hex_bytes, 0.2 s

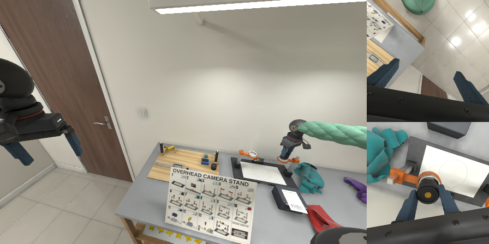R 672 583 590, 5 100 -1, -96 4 -29, 41. L -372 259 256, 0 100 0, -96 0 -29, 110. Base. Camera 798, 0 50 87, 100 0 0

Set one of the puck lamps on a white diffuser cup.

7F8813806800800800B72800800800800800800000800800800
